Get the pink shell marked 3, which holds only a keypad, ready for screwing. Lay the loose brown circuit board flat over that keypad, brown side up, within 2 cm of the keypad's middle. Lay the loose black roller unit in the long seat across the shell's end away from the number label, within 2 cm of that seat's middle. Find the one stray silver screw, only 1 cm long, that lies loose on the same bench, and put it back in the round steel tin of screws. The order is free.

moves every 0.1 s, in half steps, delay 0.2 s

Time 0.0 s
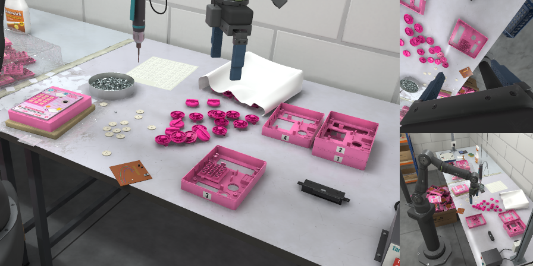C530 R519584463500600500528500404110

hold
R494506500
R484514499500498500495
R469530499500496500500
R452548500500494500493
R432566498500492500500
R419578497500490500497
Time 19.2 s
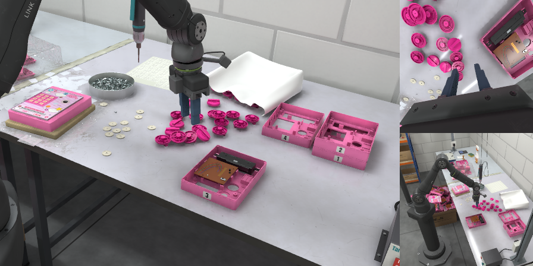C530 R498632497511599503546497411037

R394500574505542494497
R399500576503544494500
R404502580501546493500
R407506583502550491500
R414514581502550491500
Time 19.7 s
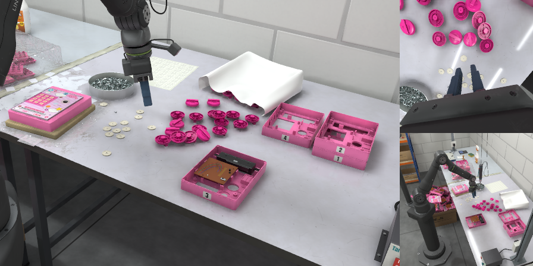C530 R470632517518598501508499400022

R433538566500538494500
R453560546500524497500
R479558524
R492538509501504499500
R500520500
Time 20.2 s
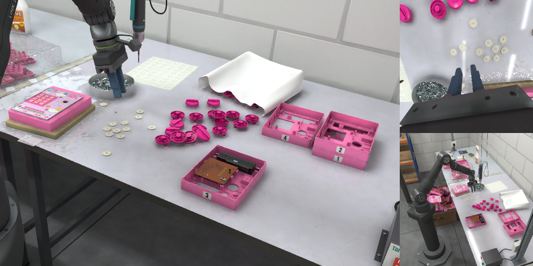C530 R453641533523597494476499403022

hold
hold
hold
hold
hold
hold
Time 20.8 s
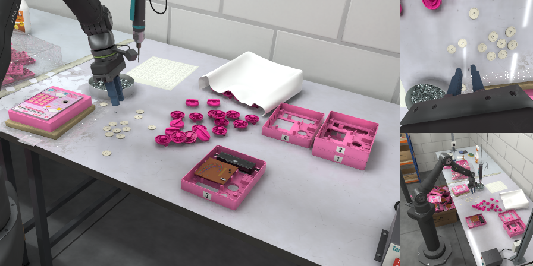C530 R453644534524597494475500403022

R500508500
R500518500500500500495
R500528500
R499532499
R499528499
R500518500
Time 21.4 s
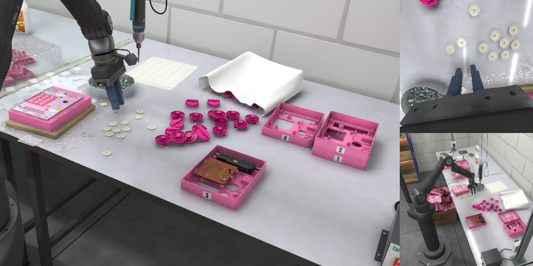C530 R453649533524597494475500403017

R500510500
R500506500
hold
R500502500500500500483
hold
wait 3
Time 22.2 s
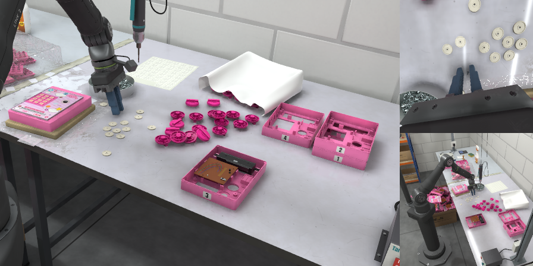C530 R452652533524597494475500403017

hold
hold
hold
R500490500
R499474501
R498448509500500503500
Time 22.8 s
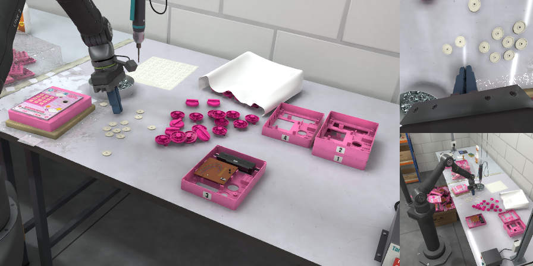C530 R452652533524597494475500403004

R494434522502500504500
R485444556500500506500
R474466592502500507500
R468486614502500507500
R467496618503498508500
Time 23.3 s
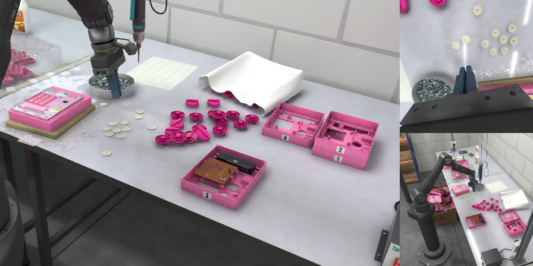C530 R450639542521598494475500403004

R468512614503498508500
R473524596503500508500
R482536562
R493542529
R498536509
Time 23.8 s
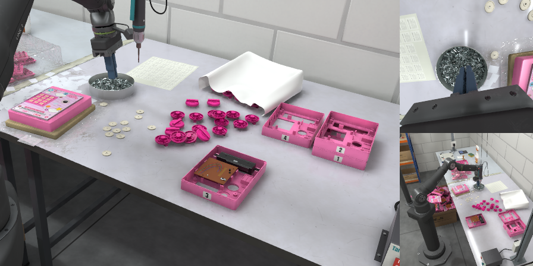C530 R442641569514599496475499403004

R500524503
R500510500
hold
hold
hold
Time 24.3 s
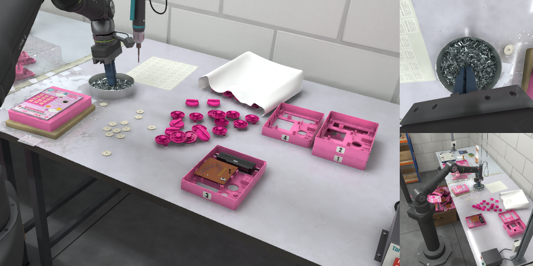C530 R442647571514599496475500403004

hold
hold
hold
R500500500500500500517
hold
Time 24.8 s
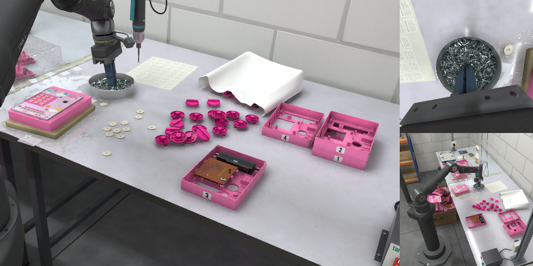C530 R442647571514599496475500403004

hold
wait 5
R500498500
R500488500
R500472497
R497448495
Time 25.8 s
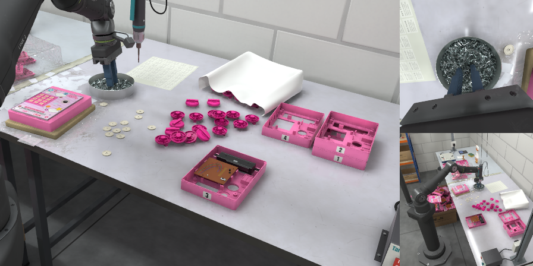C530 R442647571514599496475500403021

R489434485500500500521
R473428468
R460430451500500500535
R456438447
R463450454500500500540
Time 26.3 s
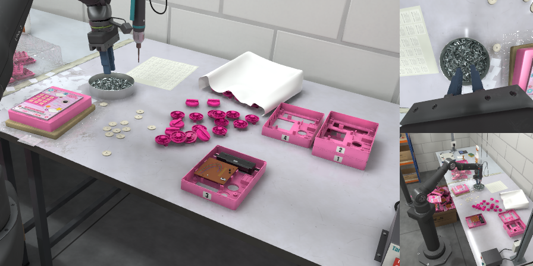C530 R438633566514599497475500403021

R474464466
R486480482
R493492493
R497498497
hold
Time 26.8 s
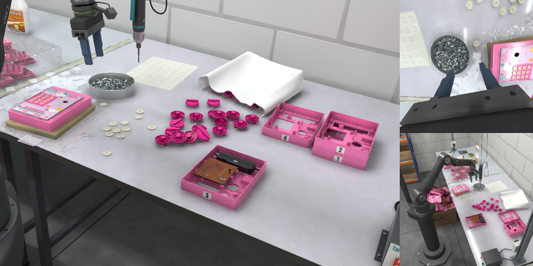C530 R431623557514599497475501403061

hold
hold
hold
hold
hold
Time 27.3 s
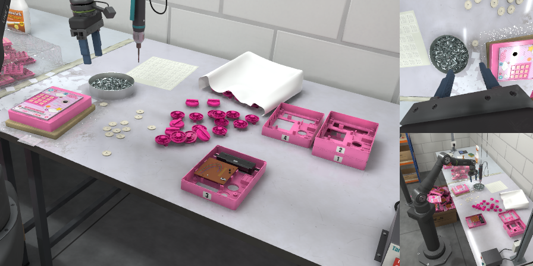C530 R431623557514599497475501403061

hold
hold
hold
hold
hold
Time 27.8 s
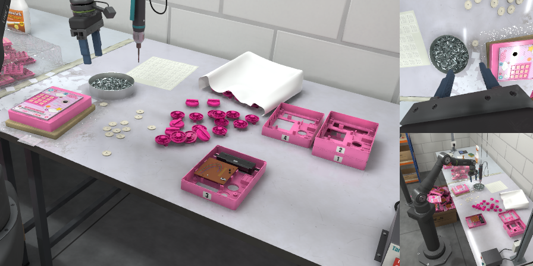C530 R431623557514599497475501403061

hold
hold
hold
hold
hold
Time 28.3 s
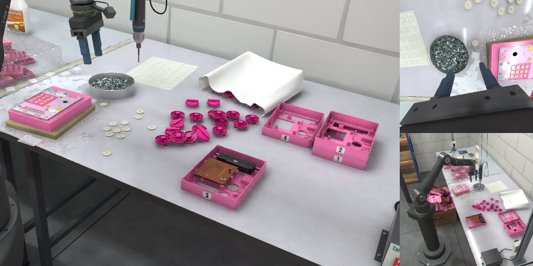C530 R431623557514599497475501403061

hold
hold
hold
hold
hold
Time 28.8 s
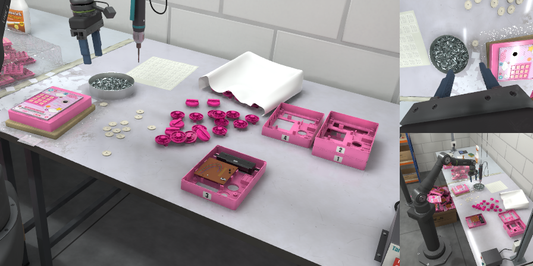C530 R431623557514599497475501403061

hold
hold
hold
hold
hold
hold
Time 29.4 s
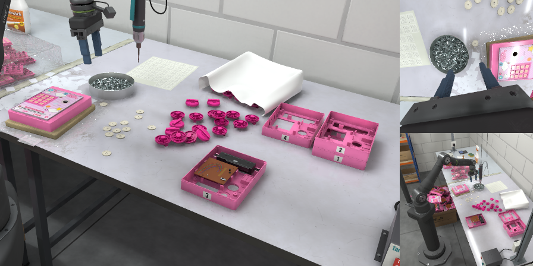C530 R431623557514599497475501403061

hold
hold
hold
hold
hold
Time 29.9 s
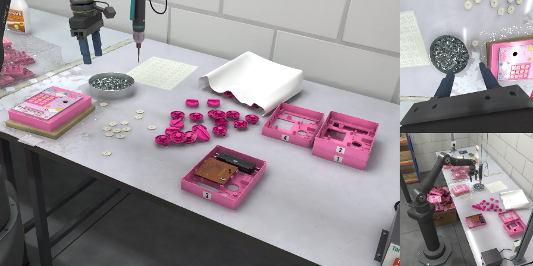C530 R431623557514599497475501403061

hold
hold
hold
hold
hold
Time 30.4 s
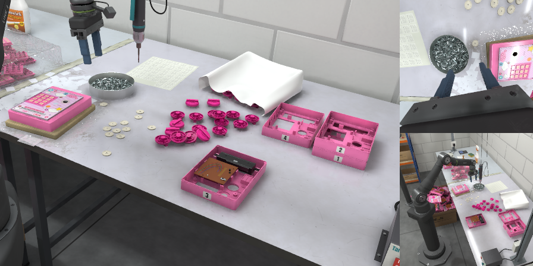C530 R431623557514599497475501403061

hold
hold
hold
hold
hold
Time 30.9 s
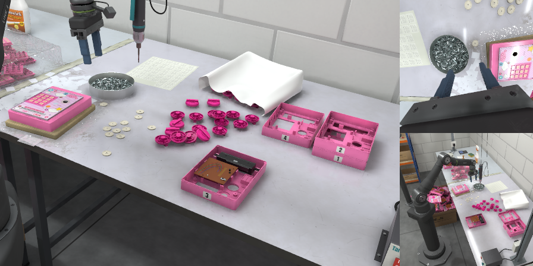C530 R431623557514599497475501403061

hold
hold
hold
hold
hold
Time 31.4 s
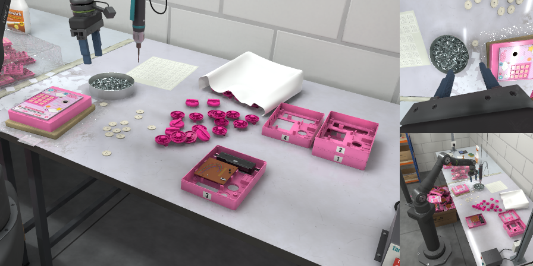C530 R431623557514599497475501403061

hold
hold
hold
hold
hold
hold
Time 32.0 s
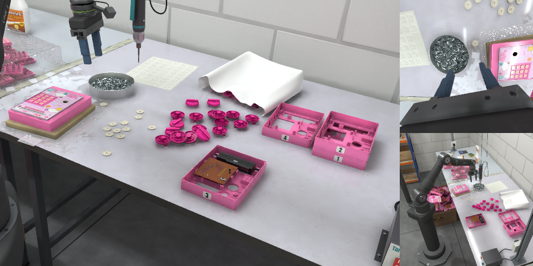C530 R431623557514599497475501403061

done
